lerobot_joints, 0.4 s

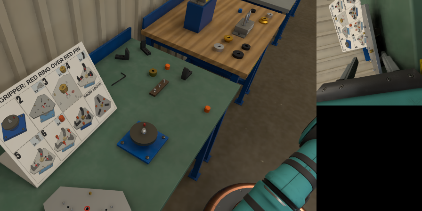R joints -92 9 117 -86 79 33, 257 646 48, 97 15 -17, -16 -6 -99, 65. Base. Camera 4 715 832, 53 -45 -72, -57 -82 8
{"j1.pos": -92.0, "j2.pos": 9.0, "j3.pos": 116.6, "j4.pos": -86.1, "j5.pos": 79.0, "j6.pos": 32.6, "grip.pos": 59, "forward.pos": 0.0, "left.pos": 0.0, "turn_left.pos": 0.0}

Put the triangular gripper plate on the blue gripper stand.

{"j1.pos": -90.8, "j2.pos": 9.0, "j3.pos": 116.5, "j4.pos": -86.9, "j5.pos": 77.8, "j6.pos": 32.4, "grip.pos": 59, "forward.pos": -0.1, "left.pos": -0.2, "turn_left.pos": 0.0}
